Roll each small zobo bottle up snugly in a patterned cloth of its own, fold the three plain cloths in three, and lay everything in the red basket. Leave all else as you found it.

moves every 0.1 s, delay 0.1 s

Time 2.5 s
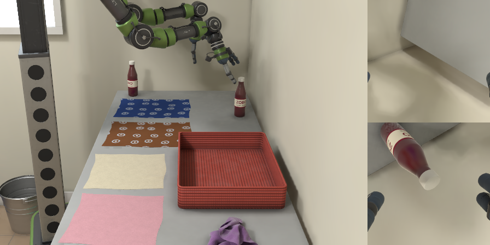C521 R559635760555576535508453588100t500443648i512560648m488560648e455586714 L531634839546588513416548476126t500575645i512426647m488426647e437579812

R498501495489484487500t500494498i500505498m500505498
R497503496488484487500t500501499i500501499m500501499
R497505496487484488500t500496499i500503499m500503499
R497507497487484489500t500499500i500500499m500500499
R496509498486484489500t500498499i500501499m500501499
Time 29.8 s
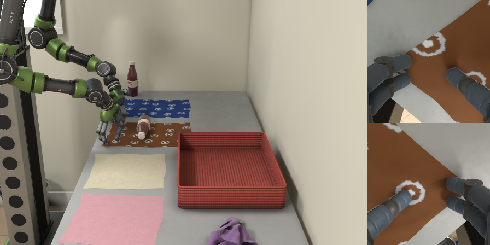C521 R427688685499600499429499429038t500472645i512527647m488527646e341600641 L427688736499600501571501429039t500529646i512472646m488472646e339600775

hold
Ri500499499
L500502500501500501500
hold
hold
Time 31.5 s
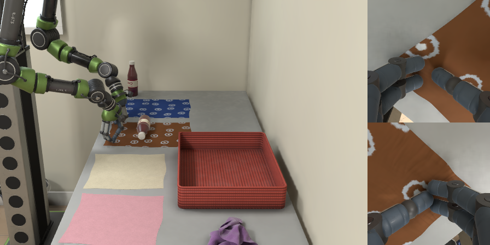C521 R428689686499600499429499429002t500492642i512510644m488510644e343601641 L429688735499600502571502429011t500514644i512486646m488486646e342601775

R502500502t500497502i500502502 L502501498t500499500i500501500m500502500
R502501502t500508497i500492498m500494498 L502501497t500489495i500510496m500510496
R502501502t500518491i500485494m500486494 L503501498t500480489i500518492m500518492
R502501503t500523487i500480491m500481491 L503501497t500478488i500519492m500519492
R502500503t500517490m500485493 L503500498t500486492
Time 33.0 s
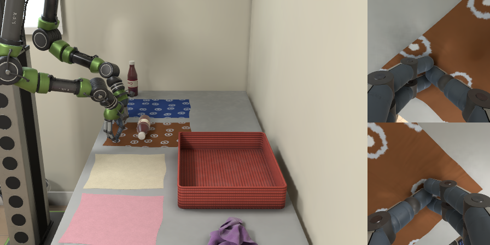C521 R430688688499600499429499429000t500495646i512503648m488504647e345601642 L431688733499600502571502429000t500505646i512496648m488497648e344601775

Rt500526483i500478487m500478488 Lt500472481i500524486m500524486
Rt500527482i500477487m500478487 Lt500474483i500522488
Rt500525484i500479488m500479488 Lm500521488
R500501500t500523485m500481489
hold
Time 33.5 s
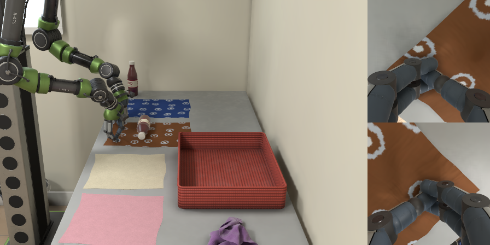C521 R430688688499600499429499429000t500501643i512499645m488500645e345602642 L431688733499600502571502429000t500500643i512501645m488502645e344601775

Rt500522485
hold
hold
Lt500478486
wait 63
R499499499t500521486m500482490 L499498501t500479486i500517489m500518489
R498497498t500514491i500488493m500488493 L498496501t500486491i500511493m500511493
R497495497t500495499i500506499m500505499 L497495502t500505499i500494499m500493499
R497494497t500492502i500507501m500506501 L497494503t500507502i500493501m500492501
R496493497t500484502i500515501m500514501 L497494503t500516503i500485502m500485502
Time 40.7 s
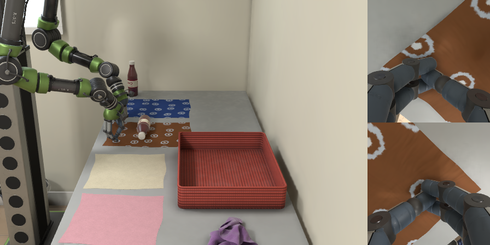C521 R430688687499600499429498429000t500498642i512502645m488502645e345601642 L430687734499600502571502429000t500501642i512498645m488499645e343601775

R496494497t500479503i500517501m500517501 L497494503t500522504i500483502m500479502
R497495498t500480502i500519501m500519501 L497495502t500521503i500483502m500480502
L498497501t500513500i500487500m500487500
Lt500506500
hold
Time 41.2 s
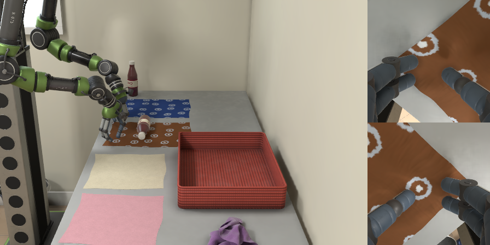C521 R429686687499600499429499429030t500475646i512523646m488523646e343601641 L429685734499600502571502429029t500524645i512478647m488477647e341601775

R500500500
hold
Lt500503501i500497501m500497501
Lt500514504i500486504m500486504
Lt500532504i500473504m500473504
Lt500541500i500459500m500459500
Lt500532497i500463497m500463497
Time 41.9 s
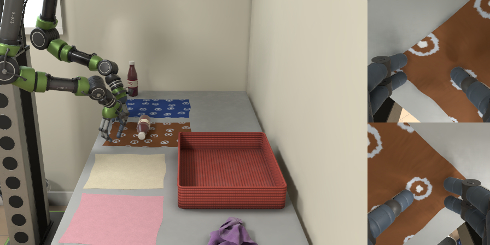C521 R429686687499600499429498429033t500474646i512525647m488524647e343601641 L429685734499600502571502429059t500539650i512463650m488463650e341601775

Lt500521495
Lm500490497
hold
Li500499499m500499499
Rt500492500i500508500m500509500 Lt500491500i500508499m500507499
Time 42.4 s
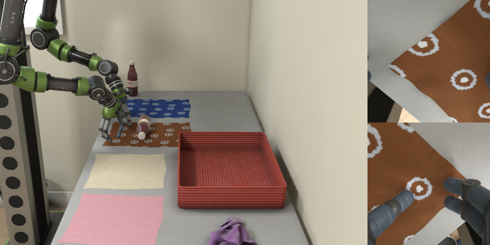C521 R429686687499600499429499429033t500474646i512525647m488524647e343601641 L429685734499600502571502429126t500574646i512427647m488427647e341601775

Rt500483500i500517500m500517500 Lt500488500i500512499m500511499
Rt500482500i500518500m500518500 Lt500488500m500511500
Lt500489500i500511500m500511500
Lt500489500i500512500m500512500
Lt500489500i500512500m500512500
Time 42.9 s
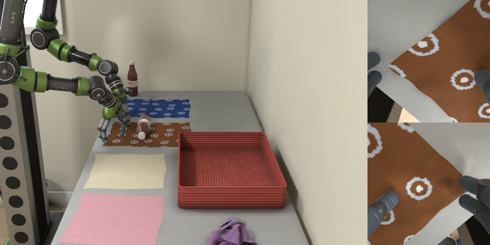C521 R429686687499600499429499429069t500456646i512542647m488542647e343601641 L429686734499600502571502429100t500559646i512442647m488441647e341601775

Lt500489500i500511500m500512500
Lt500497500i500502500m500502500
Lt500487499i500510500m500510500
Lt500499500i500501500m500501500
Lt500488499i500510500m500510500
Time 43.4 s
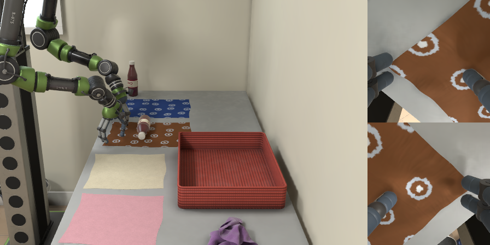C521 R429686687499600499429499429071t500455646i512544647m488543647e343601641 L429686734499600502571502429072t500544646i512455647m488455647e341601775

Lt500502500i500501500m500500499
Li500499500m500499500
Li500497500m500497500
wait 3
R500501501 L500501499
R501502502 L501502499
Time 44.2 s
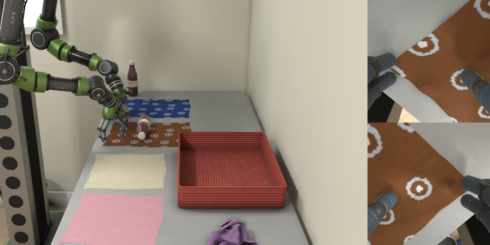C521 R429686687499600499429499429071t500455646i512544647m488543647e343601641 L429686734499600502571502429072t500545645i512456647m488456647e341601775

R502503503 L502503498
R502504503 L502504498
R502504503 L502504497499500499500
R502504503 L502504497
R502504503 L502504498
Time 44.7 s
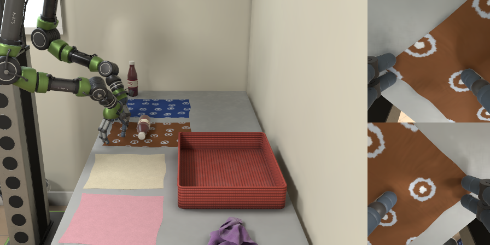C521 R430687687499600499429499429071t500455646i512544647m488543647e344601642 L430687734499600502571502429072t500545645i512456647m488456647e343601775

R502503503501500499500 L502504498
hold
hold
R500501500500500500500
hold
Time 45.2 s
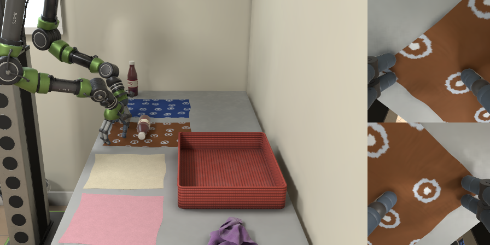C521 R431688689500600500429499429071t500455646i512544647m488544647e345601642 L431688733500600501571501429072t500545645i512456647m488456647e343601775

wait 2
R500500501t500503500i500498500m500498500 L500501499t500497500i500502500m500502500
R501500501t500510499i500492500m500492500 Lt500489499i500508499m500508499
R501500502t500520497i500485499m500485499 L501501498t500479497i500516498m500516498
R502500502t500530493i500476496m500476496 L502500498t500469492i500524496m500525496
R502500502i500479496m500479496 L502500498t500476494i500520497m500521497
R502500502t500513496 L502500498t500487497m500513498
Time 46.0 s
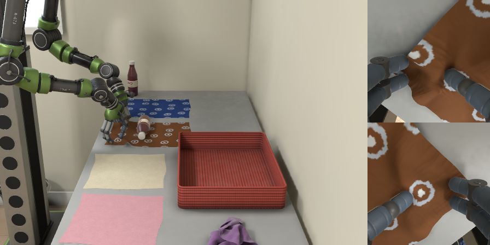C521 R431688689499600499429499429029t500479642i512526645m488526645e346602642 L431688732500600501571501429028t500520641i512474644m488475644e344601775

R502500502t500499501i500499500m500499500 L502500498t500502502i500501501m500501501
R502500502t500489505i500507503m500507503 L502499497t500511505i500494503m500493503
R502500502t500480506i500515504m500515504 L502499497t500520505i500485503m500485503
R502500502t500487504i500509503m500509503 L502499497t500512504i500492502m500492502
R502500502t500491502i500507501m500507501 L502500498t500510502i500491501m500492501
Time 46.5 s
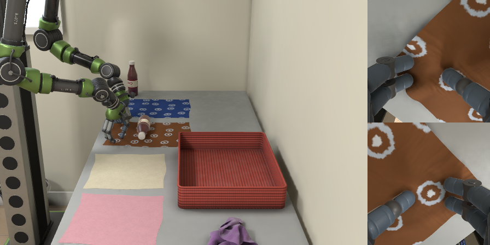C521 R432688690500600499429499429037t500473644i512527646m488527646e347602642 L432688731500600501571501429037t500527644i512473646m488473646e345602775

R501500502t500496501i500505501m500505501 L501500498m500495501
Ri500505500m500505500 Li500495500m500497500
Rt500498500i500504500m500504500 L500501499t500504500
Rt500498500m500504500 Li500499500
Ri500502500 Li500501500
Rt500498500 Li500502500
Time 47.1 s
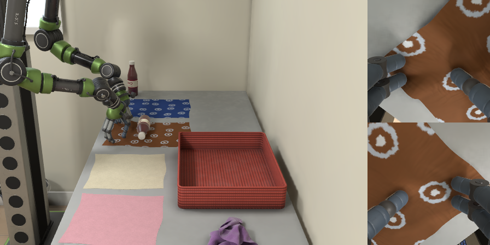C521 R433688691500600499429499429047t500468645i512533646m488532646e348602643 L432688731500600501571501429049t500533645i512466646m488468646e346602774

Rt500498500i500499500 Lt500498500m500502500
Rm500501500 Lt500494499i500504499m500505499
Rm500500501 Lt500490498i500507499m500507499
Lm500506499
L500500500t500495500m500504500
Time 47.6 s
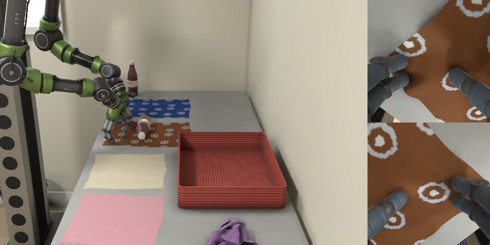C521 R433688691499600499429499429049t500467645i512533646m488534646e348602642 L432688731500600501571501429044t500531645i512469646m488471646e346602774

Rm500499500 Lt500499501
Li500501501
hold
Lt500501501m500500501
hold
Rt500499501m500499500
hold
R500501500
R500502500499500501500 L500502500501500501500
R500503500498500502500t500499500 L500502500502500502500
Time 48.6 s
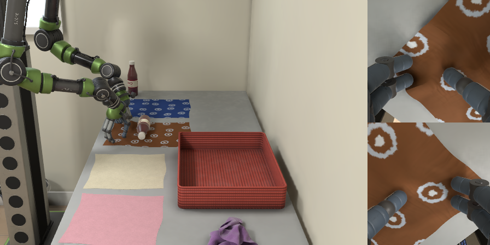C521 R433688691500600500429499429048t500467646i512533646m488532647e348602642 L433688731500600501571501429033t500525645i512474646m488475646e346602774

R500503500497500503500 L500503500
Rt500499500 L500503500502500502500
hold
hold
hold
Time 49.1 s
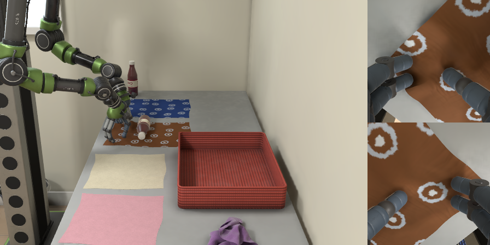C521 R433688691498600498429497429048t500467645i512533646m488532647e349603643 L433688731498600503571503429032t500524644i512474646m488475647e347602774

R500503500t500501500i500498500m500498500
R500503501t500503500i500497500m500497500 L500503500t500502501
R501503501t500513497i500490498m500490498 L500503499t500504501i500499500m500498500
R501503501t500504500i500495500m500495500 L501503499t500503501i500500501m500499500
R501503501i500499500m500499500 L501503499i500500501
R501502501t500505499i500495499m500495499 L501503498t500503501
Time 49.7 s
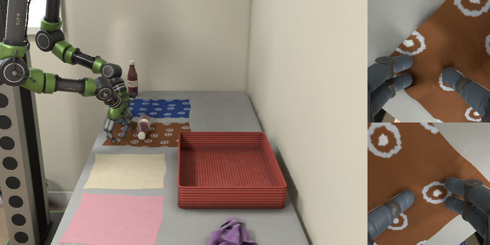C521 R433688691498600497429497429033t500475644i512526646m488525646e350603643 L433688730498600503571503429032t500523644i512474647m488474647e348602774

R501502501t500513496i500488497m500488497 L502503498t500498500i500504499m500504499
R501502502t500515495i500486496m500486496 Lt500492498i500508497m500508498
R502501502t500519493i500484495m500483495 L502503498t500485495i500514495m500514496
Rt500512496i500489497m500488497 Lt500479491i500518494m500518494
R502499502t500506499i500493499m500493499 L501501498t500482492i500516495m500516495
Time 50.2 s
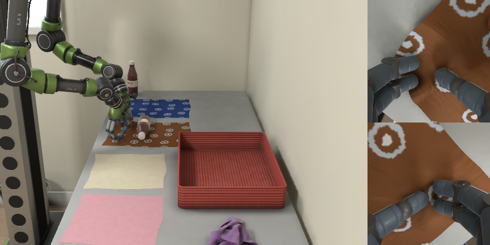C521 R434689692497600497429496429005t500490639i512513642m488512642e351603643 L434688730498600503571504429018t500516642i512481645m488481645e349603774

R501499502t500484508i500511505m500512505 Lt500491497i500509498m500509498
Lt500501504i500501502m500501502
Ri500511504m500512504 Lt500506506i500497503m500498503
Rt500491503i500505502m500507502 Lt500506505i500497503m500497503
Rt500492503m500503501 Lt500505503
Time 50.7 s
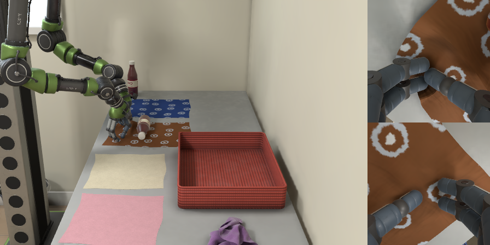C521 R434688692497600497429496429017t500484644i512519646m488518646e352603644 L434689729497600503571504429000t500505641i512492643m488492643e349603774

Rt500492503 L500500500t500504502i500498502m500497502
Rt500492503m500502501 Lt500503502i500498501
Rt500491502m500501500 Lt500504502i500497501
Rt500491502 L500501500m500497501
Li500498501
Rt500492502
Lt500503502m500498501
Rt500492503 Lt500504502i500498501
R500502500500500500500t500490502i500502500m500501500 Lm500498501
R500500500501500499500 L499499501499500499500t500506502i500496501m500496501
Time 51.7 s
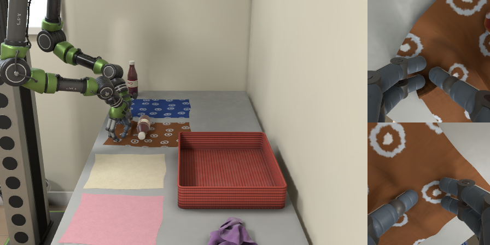C521 R434688692497600497429496429024t500479645i512520647m488521647e351603644 L434688729497600503571504429003t500509644i512488646m488489645e350603774

R500496499502500498500t500487502i500505500m500505500 L499495501498500498500t500508502i500495501m500495501
R498491498502500498500t500488501i500505500 L498490502497500497500t500516502i500487501m500486501
R496486496502500498500i500505500m500505500 L497485504t500507500i500496500m500495500
R492484494t500501499i500505500m500505500 L493484506t500511500i500490500m500490500
R489485491i500505500m500505500 L490485509t500503500i500497500m500497500
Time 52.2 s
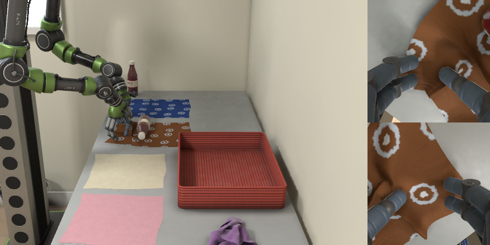C521 R434686692500600499429499429043t500465647i512525647m488525647e349603643 L434686730500600501571501429025t500522646i512479647m488479647e347602774

R488488489t500503499m500504500 L488488511t500509500i500491500m500491500
R489490490 L489490510m500493500
R492494493t500501499 L492493507
L496496504
hold
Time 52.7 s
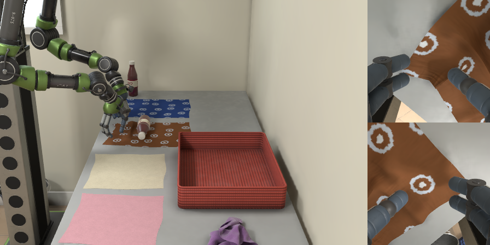C521 R430681688500600500429500429045t500468646i512530647m488530647e343601641 L430681733500600500571500429043t500531645i512471647m488470647e341600776

Li500499500
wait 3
Lt500499500
Lt500488503i500505502m500505502
Lt500466502i500509505m500509506
Lt500447494i500517508m500517508
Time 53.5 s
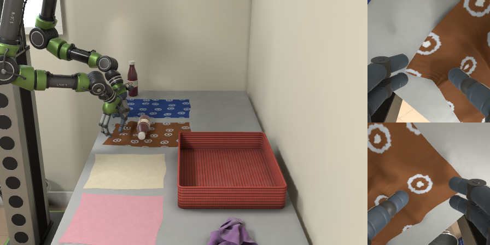C521 R430681688500600500429500429044t500469645i512530647m488530647e342600641 L430681734500600500571500429042t500529646i512470647m488470647e340600776

Lt500443484i500518506m500518506
Lt500457481i500513503m500513503
Li500508500m500508500
Lt500483488i500508499m500508499
Lt500487491i500508499m500508499
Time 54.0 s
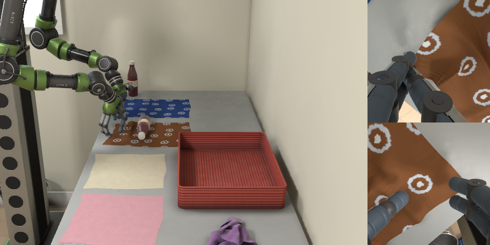C521 R430681688500600500429500429044t500469645i512530647m488530647e342600641 L430681734500600500571500429000t500478643i512477657m488477657e340600776

L500500500500501500500t500487490i500508500m500508500
L501500498502504502500
L502500496505507504500
L504500493508511506500t500486488i500507499m500512499
L504501492511513507500i500508499m500513499
L505501491512515508500t500484486i500508499
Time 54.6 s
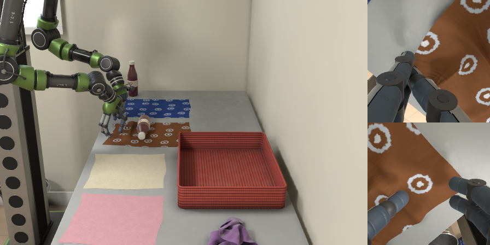C521 R430681688500600500429500429044t500469645i512530647m488530647e342600641 L430681733497600505566505425000t500479643i512475658m488476658e344601775

L505502491512515508500t500483485i500509499
L505503491512516508500t500480483i500508499
L505507491511515508500t500482485i500507499m500510499
L504515493509512506500m500509499
L502521495506508504500t500483485
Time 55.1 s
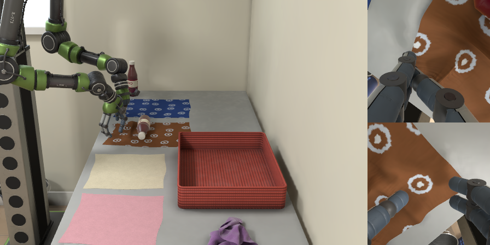C521 R430681688500600500429500429044t500469645i512530647m488530647e342600641 L432682730490597521550523416000t500480643i512477658m488478658e356604772

L501518498t500483484m500511499
L500511499501502501500i500506500m500510499
Lt500482485m500510499
Lt500481486i500507499m500512498
Li500509499m500514498
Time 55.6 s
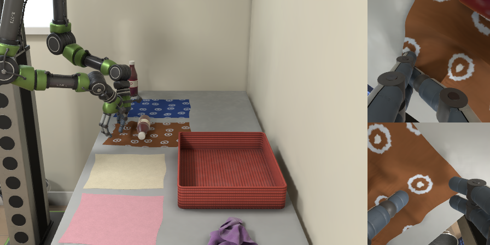C521 R430681688500600500429500429044t500469645i512530647m488530647e342600641 L433688728487595528540531414000t500481642i512477658m488478658e361605769

Lt500481487i500512499m500516498
L499501501t500482487i500511499
L498501503i500516498m500520496
L498501505t500481487i500519497m500521495
L497501507i500520496m500522495
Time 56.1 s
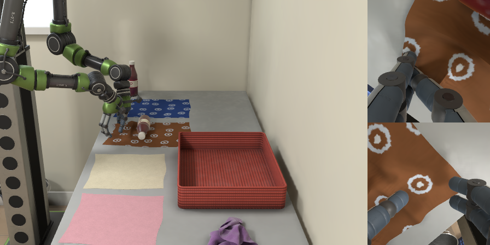C521 R430681688500600500429500429044t500469645i512530647m488530647e342600641 L433687728487595529540531414000t500480643i512478658m488479658e361605769

L496502508t500480487i500521495m500523494
R500499500 L496502509t500481488i500521495m500523493
L496502509t500482488i500521494
L496502510t500483489i500522493m500523492
L496502509i500523493m500520493
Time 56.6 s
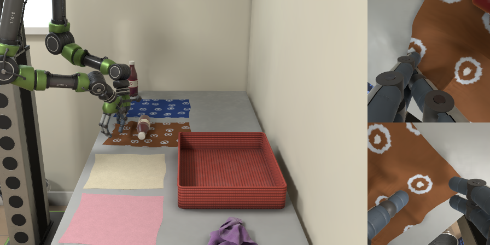C521 R430681688500600500429500429044t500469645i512530647m488530647e342600641 L432687731487595529540531414000t500480644i512482657m488482657e360605770

L496502509t500485490m500524491
L496502508t500485490i500524492m500523493
L496502508i500524493m500523493
Li500524493m500524493
Li500525492
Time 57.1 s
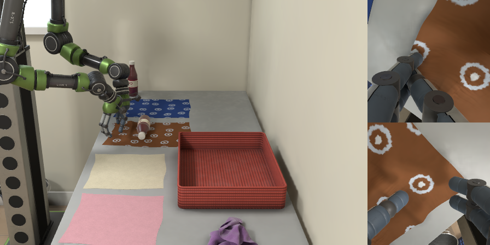C521 R430681688500600500429500429044t500469645i512530647m488530647e342600641 L431687734487595528540531414000t500479644i512485656m488485655e357605771

L498502503i500526492m500525493
Lm500526492
Li500527492m500527492
Lt500485490i500527492m500529491
Li500528492
L498502501i500529491m500526492
L498501501i500530490m500527491
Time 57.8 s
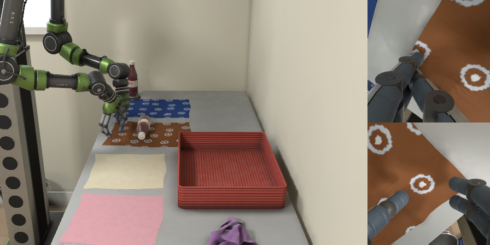C521 R430681688500600500429500429044t500469645i512530647m488530647e342600641 L431687735487595529540531414000t500481645i512486656m488486656e357605771

R500494500e500494500 L498497501i500532489m500528491e499494500
R500486500e500486500 L498488501i500533488m500529490e499486500
R499476500e499478500 L499478501i500534488m500529490e499478500
R499469500e499473499 L500469500i500512497m500511497e499474500
R499468500e499472499 L499467500i500505499m500506499e499472500
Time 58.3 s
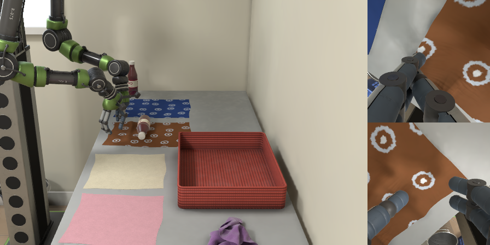C521 R430676688500600500429500429044t500469645i512530647m488530647e342597641 L431683735487595528540531414000t500482645i512488656m488487656e357601771

R499470500e499472500 L499469500i500504499m500504499e500472500
R499476500e501472500 L499476500t500485489i500506499m500504500e501472499
Re501480501 L500485500i500505499m500508499e502480499
Lt500486489i500505500m500509499
Lt500485488i500505500m500507499
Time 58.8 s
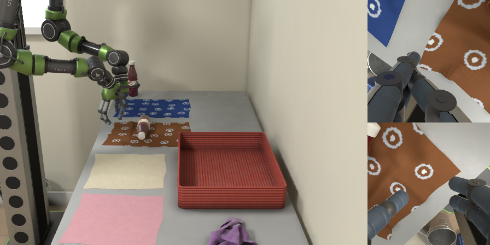C521 R430666688500600500429500429044t500469645i512530647m488530647e342586641 L431673735487595528540531414000t500479643i512482657m488479658e356590771

Lt500485487i500505500
Lt500484486i500509499m500507499
Lt500484486
Lt500483485m500506499
Lt500488489i500504500m500502500
Lt500513502i500488500m500486500
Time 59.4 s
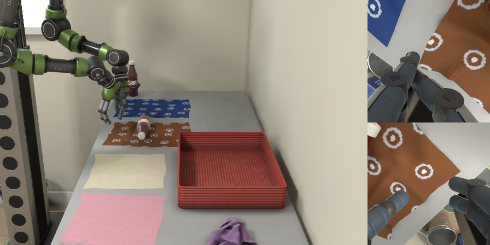C521 R430666688500600500429500429044t500469645i512530647m488530647e342585641 L431673735487595528540531414000t500480643i512481657m488480657e357590771

Lt500546510i500469499m500470499
Lt500578505i500450493m500452493
Lt500579498i500453490m500454490
Lt500552493m500469491
Lt500528492i500484494
